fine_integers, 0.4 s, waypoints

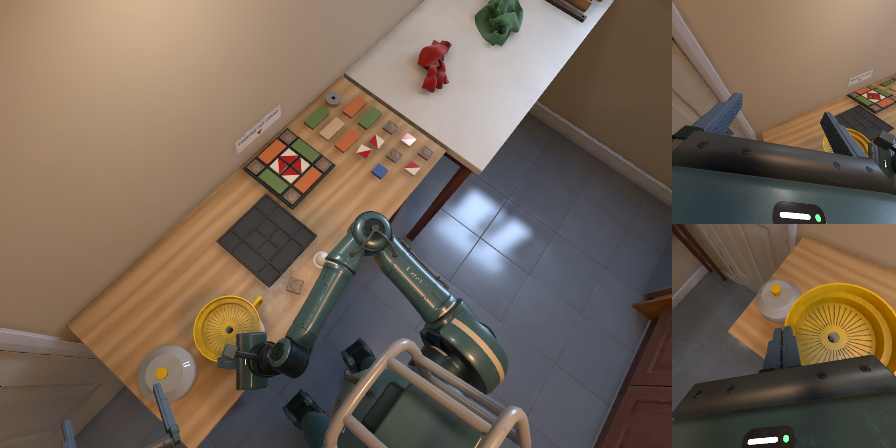R 363 187 206, 45 55 -71, 81 -58 6, 1. L 374 320 468, 96 -17 -24, -25 -89 -38, 110. Base. Camera 235 83 1144, 22 -31 -93, -65 -76 9
36263,18731,20571,-23475,-12377,-10162,90,37419,31956,46833,-22700,6758,-18367,11000,0,0,0

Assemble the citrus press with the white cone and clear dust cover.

36084,18917,18026,-23426,-12390,-10241,0,37422,31924,46847,-22697,6766,-18373,11000,1,-13,0
